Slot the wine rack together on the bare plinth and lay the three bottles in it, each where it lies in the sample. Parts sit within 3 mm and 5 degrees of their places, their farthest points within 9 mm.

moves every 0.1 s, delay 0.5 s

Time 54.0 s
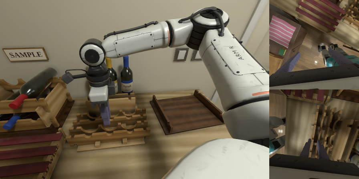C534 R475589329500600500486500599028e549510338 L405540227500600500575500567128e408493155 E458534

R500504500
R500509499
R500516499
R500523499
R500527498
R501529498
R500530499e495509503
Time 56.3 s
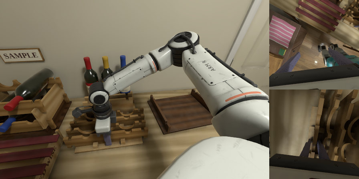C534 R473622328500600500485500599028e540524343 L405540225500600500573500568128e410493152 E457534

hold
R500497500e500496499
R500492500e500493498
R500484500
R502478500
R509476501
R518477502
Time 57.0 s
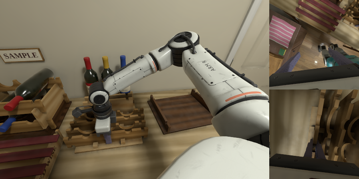C534 R473622328500600500485500599012e540524343 L405540225500600500573500568128e410493152 E457534

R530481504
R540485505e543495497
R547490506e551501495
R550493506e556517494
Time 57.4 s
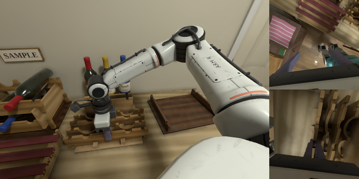C534 R474614328499600501485499599013e542520342 L405540225500600500573500568128e410493152 E457534

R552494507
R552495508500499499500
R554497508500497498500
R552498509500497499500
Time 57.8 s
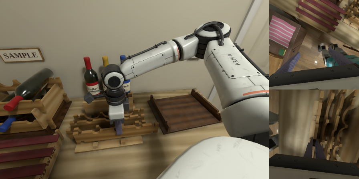C534 R488607330499600500484499599012e557517342 L405540225500600500573500568128e410493152 E457534

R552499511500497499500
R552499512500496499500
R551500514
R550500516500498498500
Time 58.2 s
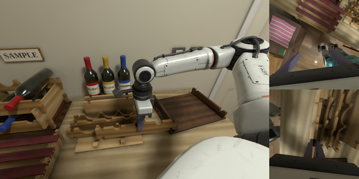C534 R508605332499600500484500599012e583526337 L405540225500600500573500568128e410493152 E457534

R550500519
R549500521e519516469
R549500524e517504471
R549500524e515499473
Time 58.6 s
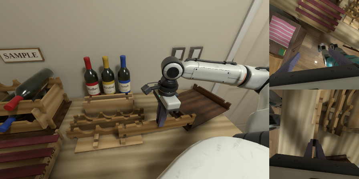C534 R533604338498600500478500598012e605542323 L405540225500600500573500568128e410493152 E457534

R547501527e512493478
R544504527504496500500
R535505521
R524505517
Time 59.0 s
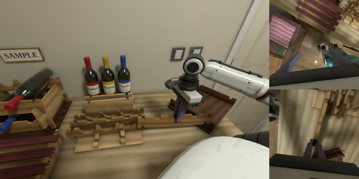C534 R552604344499600498480502598015e616553308 L406540225500600500573500568128e410493153 E457534

R513506513
R505506510
hold
R499501507
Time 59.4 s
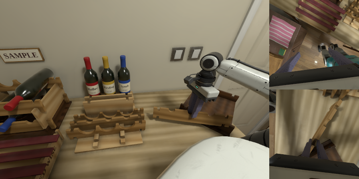C534 R575605353499600496482503598023e621551298 L405540225500600500573500568128e410493152 E457534

hold
hold
R498499505503497500500
R499499504503501500500
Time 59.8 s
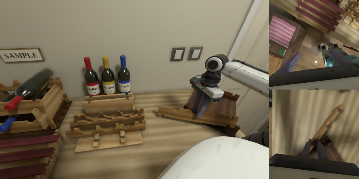C534 R580608355500600497482503598026e622552296 L406540225500600500573500568128e410493153 E457534

R499499503503507500500
R497499502502511501500e500504498
R496500501502513501500
R495500501502513500500
R494499501502513500500
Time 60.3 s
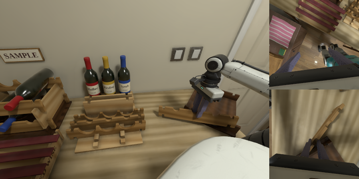C534 R581608355500600498483502598026e622552295 L405540225500600500573500568128e410493153 E457534

R492499501502512501500
R491499500502510501500
R489499498502507500500e500503500
R487499497501504500500
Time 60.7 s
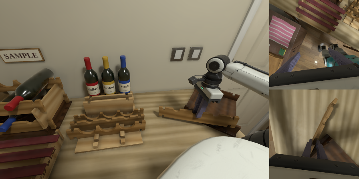C534 R581608354500600499503501600019e622553294 L405540225500600500573500568128e410493152 E457534

R485499494500502501500
R486499492
R488500490
R491500491
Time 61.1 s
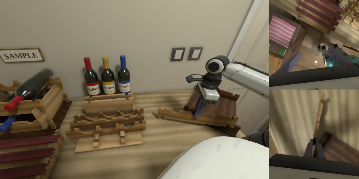C534 R579608353500600499524501597012e623553293 L405540225500600500573500568128e410493152 E457534

R494499493
R497499497
hold
R499500500
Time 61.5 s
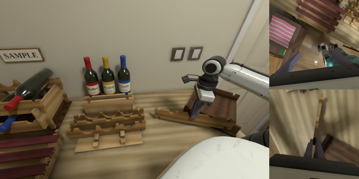C534 R574608350500600500528500596012e622553294 L405540225500600500573500568128e410493152 E457534

hold
hold
R501500497
R502501493500499500500
